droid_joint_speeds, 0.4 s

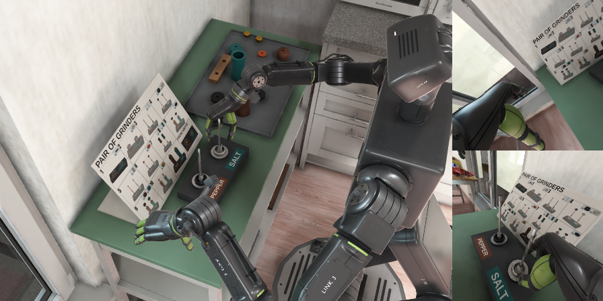R joints 41 34 -45 95 64 -57 15, 520 -78 884, -12 37 -92, 87 48 8, 29, tips 15 16 125, 15 77 126, 7 44 71, -9 41 61, -22 40 56. L joints 32 59 -9 114 56 -90 25, 475 369 1024, 0 0 -100, -100 0 0, 96, tips 15 12 123, 21 -106 124, 4 -106 125, -13 -107 122, -28 -104 102. Torso joints 437. Base. Camera 135 848 2085, 23 -58 -78, -93 -36 0

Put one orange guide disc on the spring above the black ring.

[-0.11, 0.24, 0.18, 0.37, -0.37, -0.10, 0.74, 0.68, 0.000, 0.000, 0.000, 0.000, 0.000, 0.000, 0.000, 0.000, 0.005, -0.001, 0.000, 0.005, -0.001, 0.000, 0.006, 0.00, 0.00, 0.00, 0.00, 0.00, 0.00, 0.00, 0.00, 0.000, 0.000, 0.000, 0.000, 0.000, 0.000, 0.000, 0.000, 0.000, 0.000, 0.000, 0.000, 0.000, 0.000, 0.000, 0.000, 0.000, 0.000, 0.000]
